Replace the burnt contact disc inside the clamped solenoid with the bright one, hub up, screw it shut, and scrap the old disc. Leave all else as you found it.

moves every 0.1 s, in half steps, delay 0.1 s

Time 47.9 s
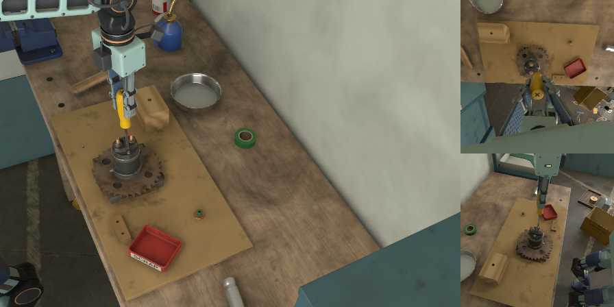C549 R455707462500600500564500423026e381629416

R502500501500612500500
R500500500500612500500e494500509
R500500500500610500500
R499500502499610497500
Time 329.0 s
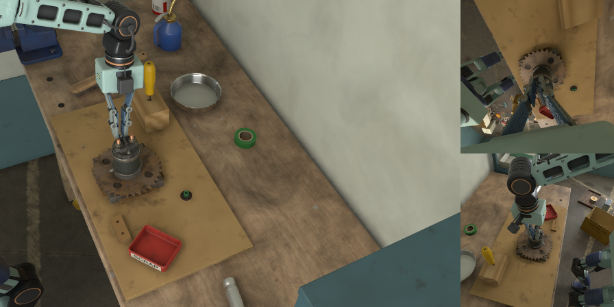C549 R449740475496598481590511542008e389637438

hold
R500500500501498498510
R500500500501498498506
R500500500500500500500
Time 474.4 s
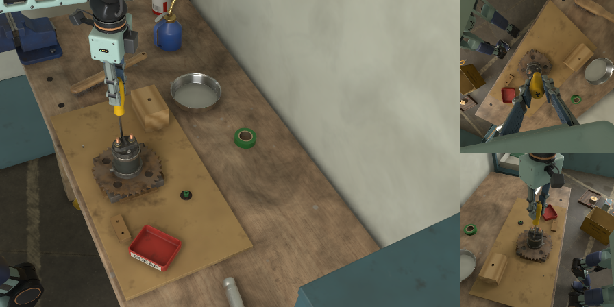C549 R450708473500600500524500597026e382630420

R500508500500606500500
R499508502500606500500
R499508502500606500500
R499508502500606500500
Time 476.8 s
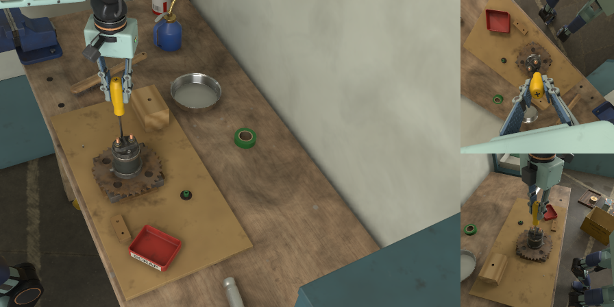C549 R450708473500600500400500507026e378630424

R501494498502404501500
R500498500499392502500
R499500502499390502500
R500500500500390500500
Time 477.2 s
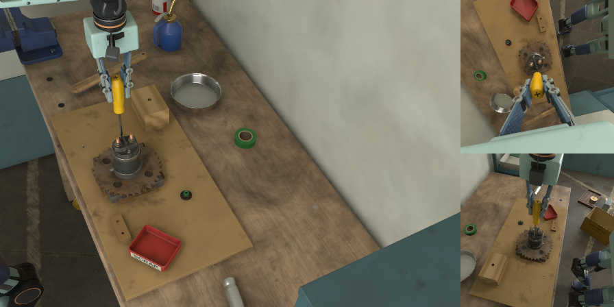C549 R450707473500600500415500447026e379630423

R500500500502388501500
R500500500502390501500
R500500500499390502500
R498500499499388502500
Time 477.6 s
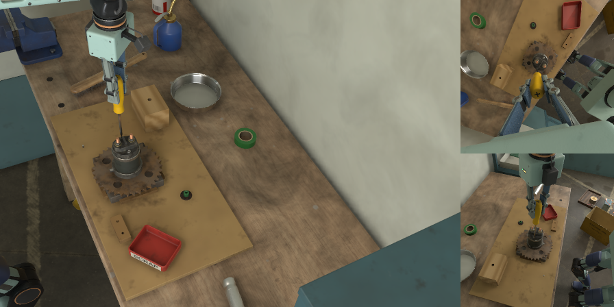C549 R450707473500600500482500402026e380630422

R500500500500388500500
R500500500500390500500
R500500500500390500500
R500500500502388501500
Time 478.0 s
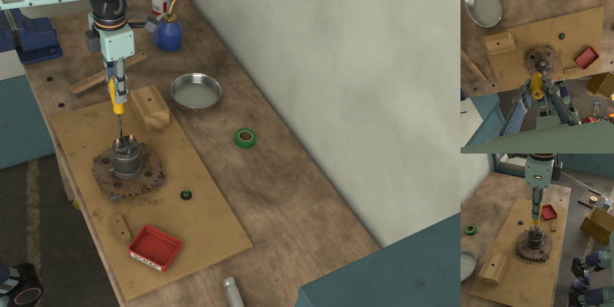C549 R450707473500600500561500420026e380630421

R500500500501388503500
R500498500499388502500
R500500500500388500500
R501500498500388500500
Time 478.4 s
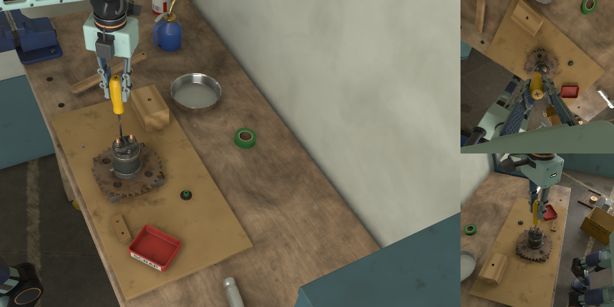C549 R450707473500600500600500492026e381630420

R501500498500390500500
R500500500502390501500
R500500500502388501500e497500501
R501498498500388500500
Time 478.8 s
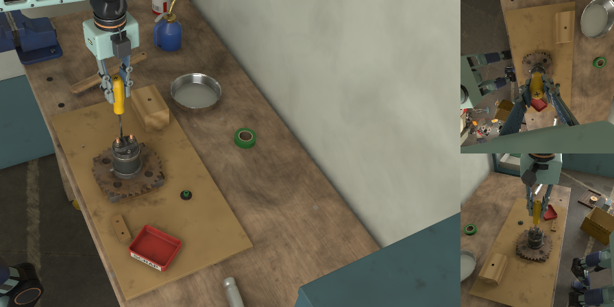C549 R450707473500600500573500568026e382629419

R500500500500394500500
R500500500500434500500
hold
hold
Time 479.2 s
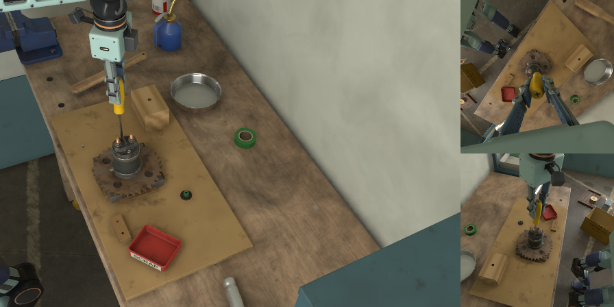C549 R450707473500600500512500599026e381629419

R500500500500500500500
hold
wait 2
R501502498
R501508498
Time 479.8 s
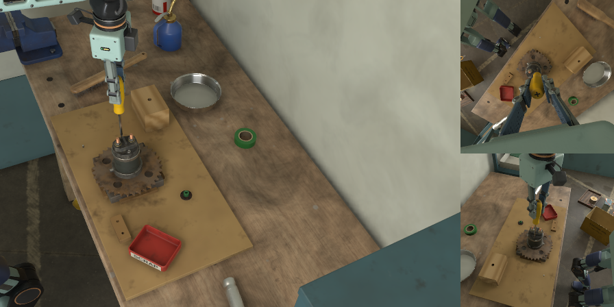C549 R450707473500600500511500599026e381629419

R501514498500506500500
R500512500500538500500
R500508500500572500500
R500508500498588499500
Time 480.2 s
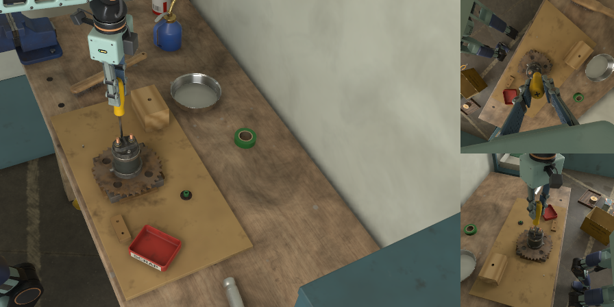C549 R450708473500600501529499596026e381629419

R499508502498590499500
R500508500498592499500
R500508500499592502500
R500508500499590502500
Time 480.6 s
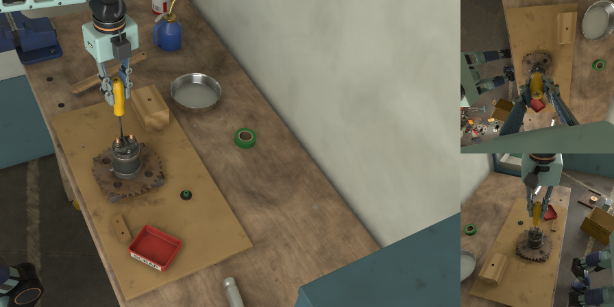C549 R450708473501600500583499556026e381629420

R499508502498590499500
R499508502498592499500
R500508500500592500500
R500508500500592500500
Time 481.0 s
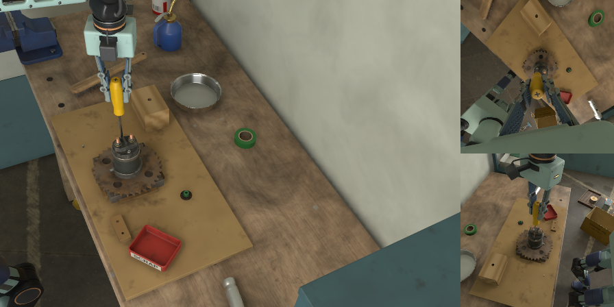C549 R450708473501600500600499493026e381630421

R500508500500592500500
R499508502500590500500
R499508502500592500500
R499506502500592500500
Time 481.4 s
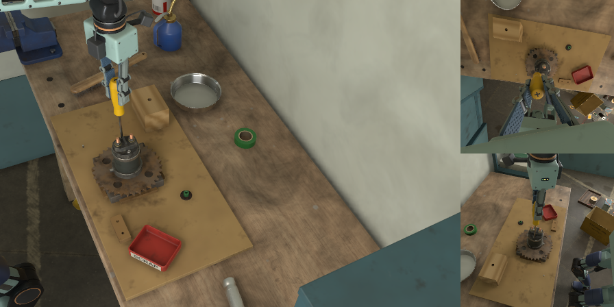C549 R450708473501600500573500432026e380630421

R499506502500588500500
R500506500500568500500
R500506500500546500500
R500500500500482500500
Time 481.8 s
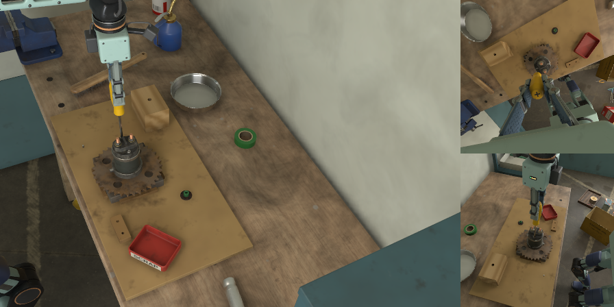C549 R450708473501600500527500404026e380630422

hold
hold
hold
hold
R500488500500494500500
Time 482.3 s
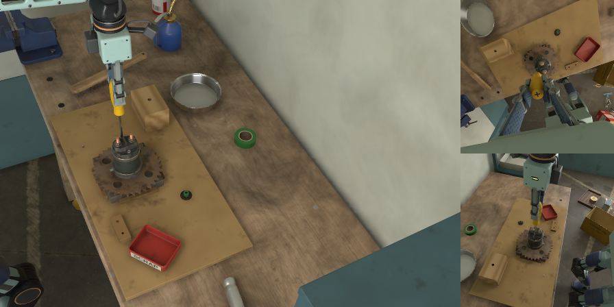C549 R450708473501600500538500407026e380630421

R500478500499482502500
R500470500499446502500
R502472501500410500500
R504482495502394501500
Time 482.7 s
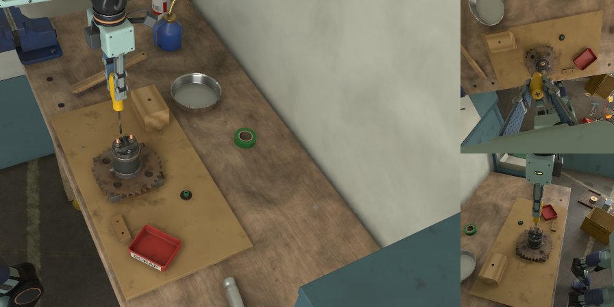C549 R450704473500600500563500422026e380630421

R504494491501392503500
R509500484499390502500
R513500479500390500500
R515500474500388500500
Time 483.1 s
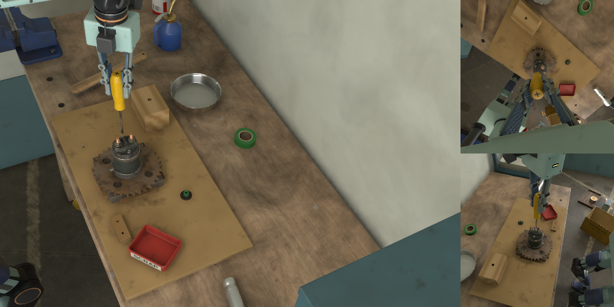C549 R451702471500600500600500493026e381629420

R516500470500390500500
R515500474500390500500
R514500475500390500500
R509500482500390500500
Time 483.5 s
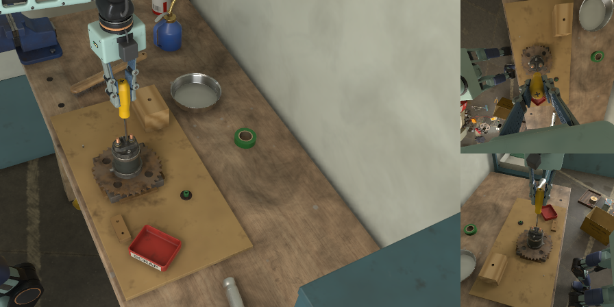C549 R455702465500600500573500569026e381629417

R507498488500396500500
R502498494500436500500
R501500498500476500500
hold
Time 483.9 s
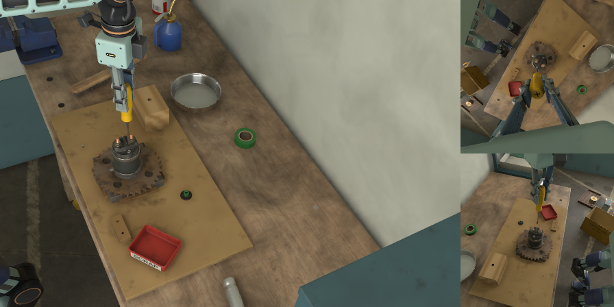C549 R456702463500600500521500598026e382629416

hold
R498510499
R496520499
R498522499
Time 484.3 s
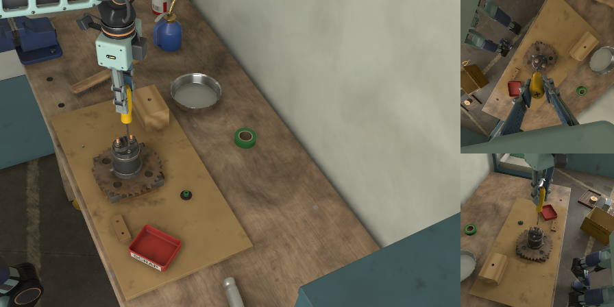C549 R456704462500600500521500598026e382629416

R500518500
R500518500
R500518500500506500500
R500512500500538500500
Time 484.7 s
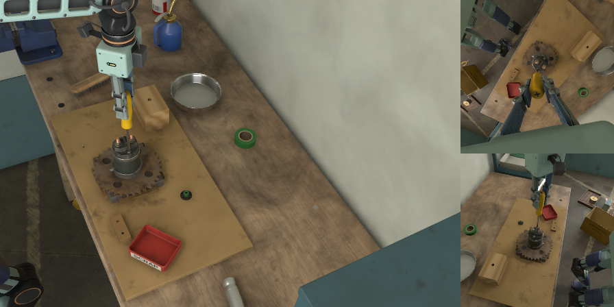C549 R456708462501600500521500598026e382629416

R500510500499572502500
R500510500499586502500
R499510502500592500500
R499508502498592499500
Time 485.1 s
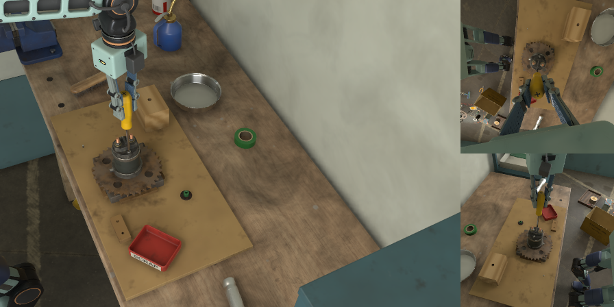C549 R456708462501600501566499575026e382629416

R499508502499592502500
R500508500499592502500
R500508500500592500500
R499508502500592500500
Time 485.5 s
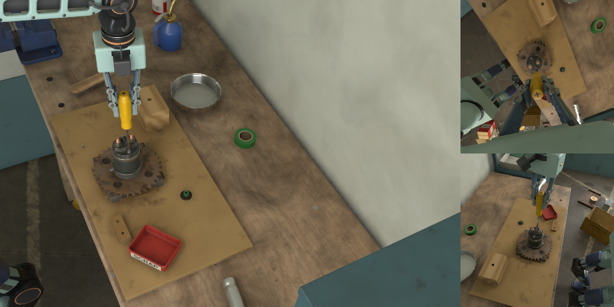C549 R456708462501600500599499516026e381629417

R499508502500590500500
R499508502500590500500
R500508500500592500500
R500508500500592500500
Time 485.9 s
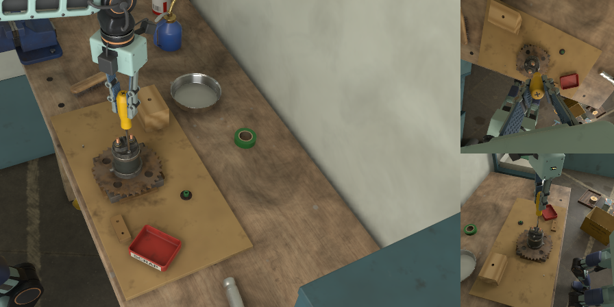C549 R455708463501600500587499451026e381629417

R502508501500592500500
R502508501500590500500
R501508503500592500500e497502512
R500508500500590500500
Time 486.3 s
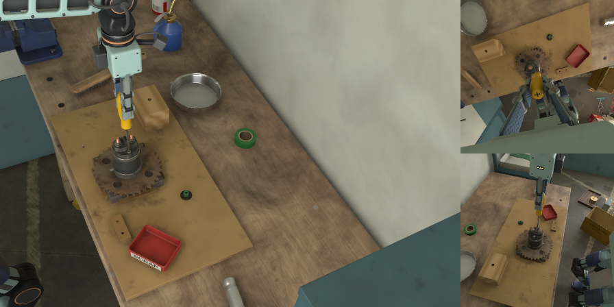C549 R456708463500600500537500407026e381629418

R499508502500590500500
R500508500500592500500
R500508500500592500500
R500508500500592500500
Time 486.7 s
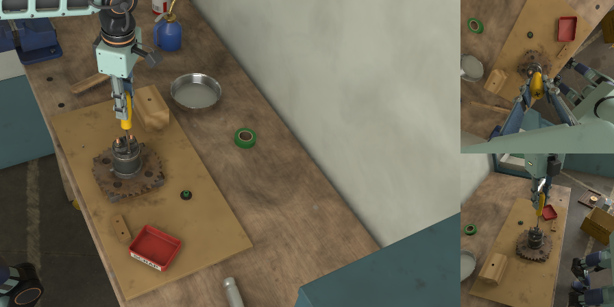C549 R456708463500600500470500404026e380629420

R500508500500592500500
R502508501500590500500
R501508503500592500500
R499508502498590499500
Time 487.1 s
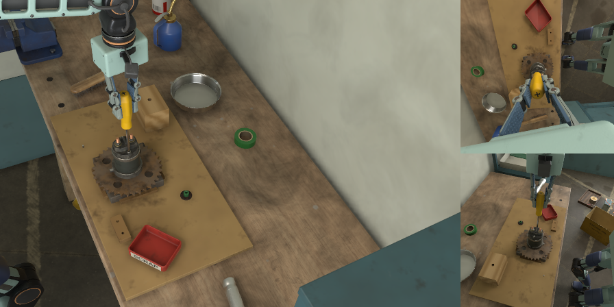C549 R456708463500600500417500444026e380629420

R500508500500592500500
R500508500500592500500
R500508500500586500500
R500508500500554500500
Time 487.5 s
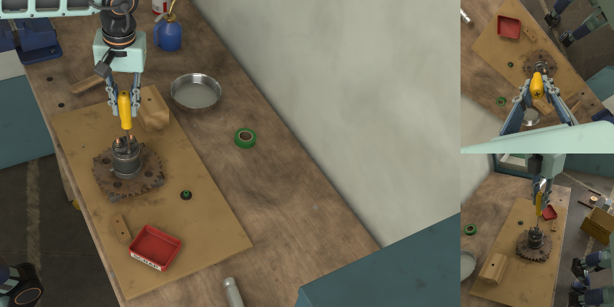C549 R456708463500600500400500508026e380629421

R500508500500520500500
hold
hold
R499496502500484500500
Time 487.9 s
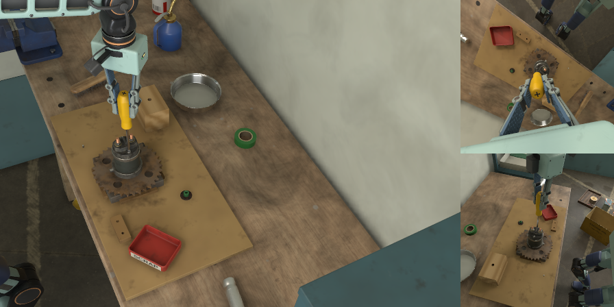C549 R456708462500600500403500524026e379629421

R500488500500462500500
R500486500500432500500
R500494500499404502500
R500500500499392502500
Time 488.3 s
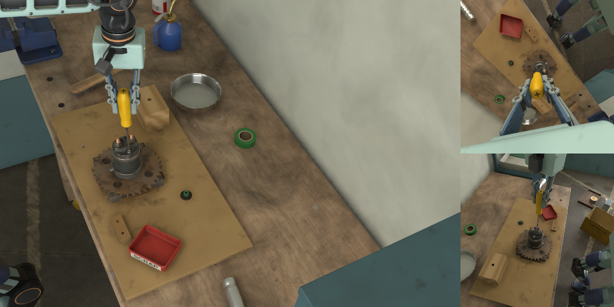C549 R456706463500600500401500486026e379629420

R500500500500390500500
R500498500502388501500
R499500502502388501500
R500502500499388502500
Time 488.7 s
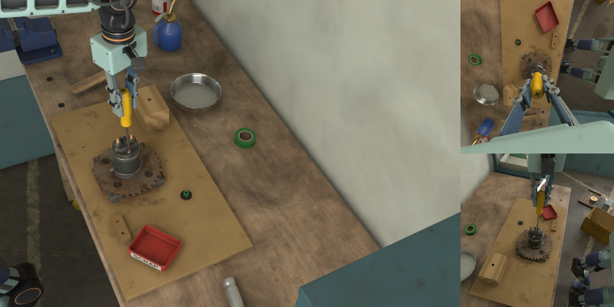C549 R456706463500600500444500417026e380629419

R500500500499388502500
R500498500500390500500
R500500500500390500500
R498500499502390501500
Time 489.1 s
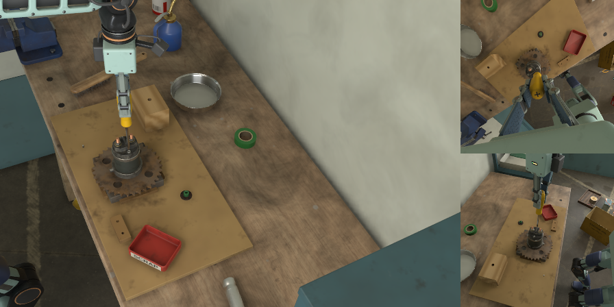C549 R456706463500600500523500403026e381629419

R500500500501390503500
R500500500500388500500
R500500500500388500500
R500498500500390500500
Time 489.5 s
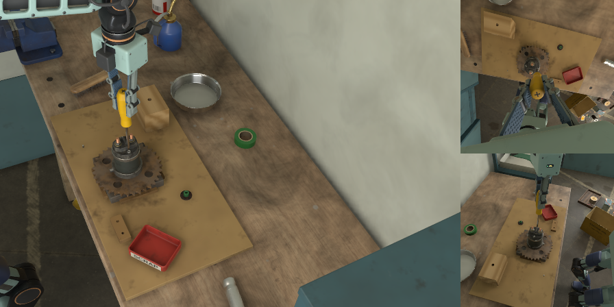C549 R456707463500600500588500452026e381629418

R501500498500388500500
R500500500500388500500
R500500500499388502500
R501500498499390502500
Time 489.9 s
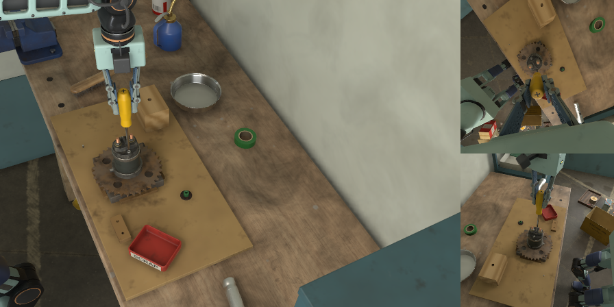C549 R456706463501600500594500533026e381629417

R500500500502388501500
R500498500502388501500e497500503
R500498500500396500500
R500500500500434500500
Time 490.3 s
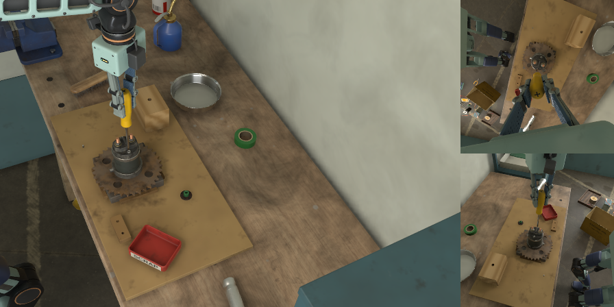C549 R456706462500600500540500592026e382629417

R501500498500476500500
hold
hold
R501502503
R502506501
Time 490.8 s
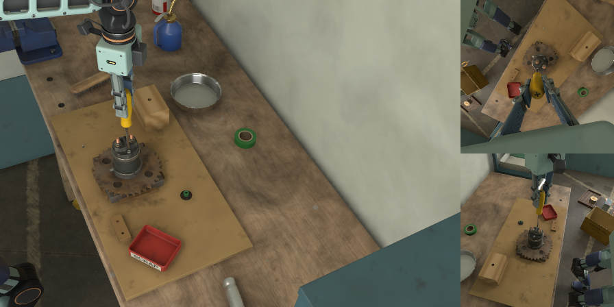C549 R456706462500600500521500598026e381629417

R502512501
R500516500500506500500
R498512499500536500500
R500508500500570500500
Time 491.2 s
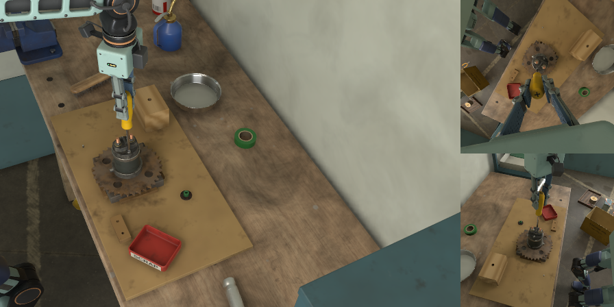C549 R456708463500600500526500597026e382629417

R500508500500588500500
R500508500500592500500
R499508502500592500500
R499508502500592500500
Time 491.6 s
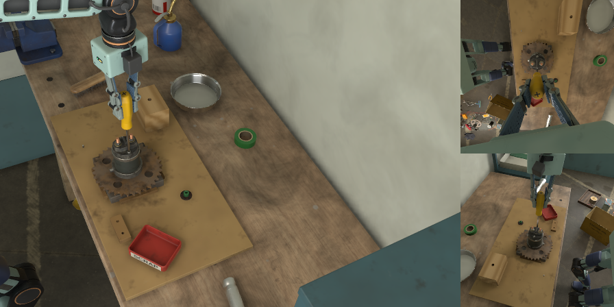C549 R456708462500600500579500562026e381629417

R499508502500590500500
R499508502500592500500
R500508500500592500500
R500508500500590500500
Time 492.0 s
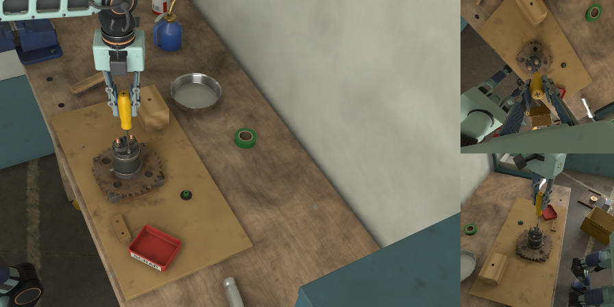C549 R456708462501600500600499499026e381629418

R499508502500592500500
R499508502500592500500
R499506502500590500500
R499506502500592500500
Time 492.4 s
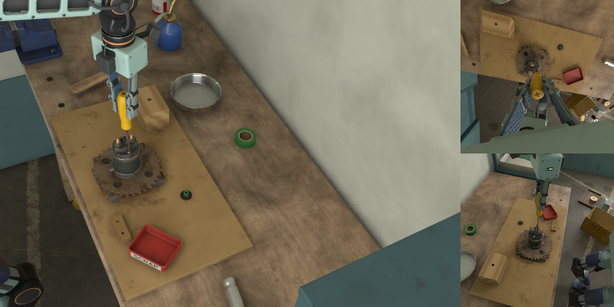C549 R456709463500600500577499437026e381629418

R500506500500592500500
R500506500500590500500
R500506500500592500500
R499506502500592500500
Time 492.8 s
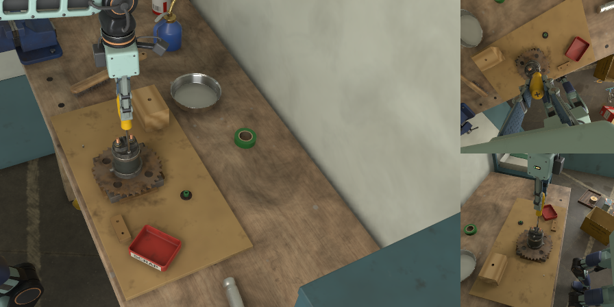C549 R456709463500600500521500402026e381629419

R499506502500592500500
R500506500500590500500
R500500500500496500500
hold
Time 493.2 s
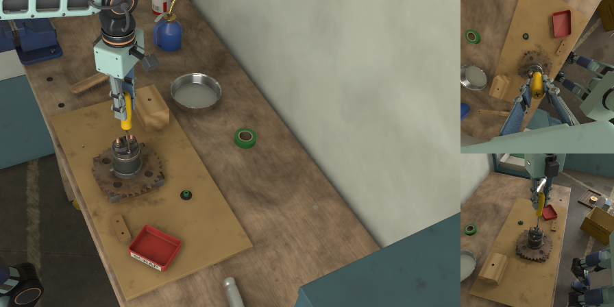C549 R456709463500600500465500406026e380629420

hold
hold
hold
R500482500
R502462501
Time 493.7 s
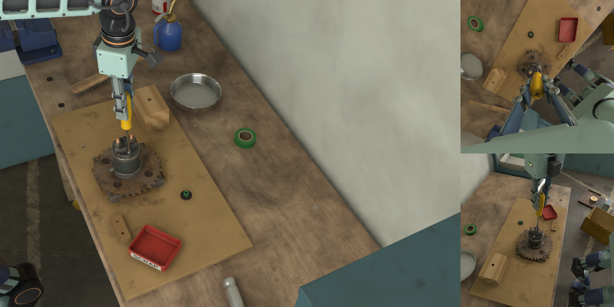C549 R456709463500600500481500402026e380629419

R499448502500502500500
R501454509500506500500
R504468534500514500500
R507484559500524500500
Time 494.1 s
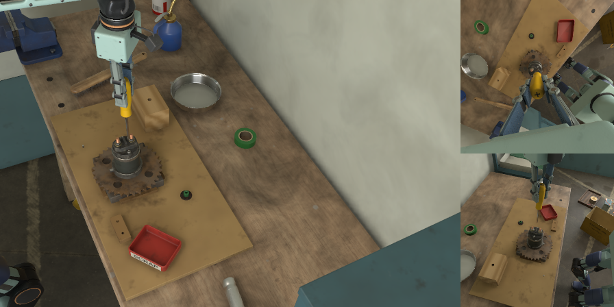C549 R456698464501600500478500402026e380629419

R509500581500532500500
R511508592500538500500
R511514597500540500500
R511518597503540499500
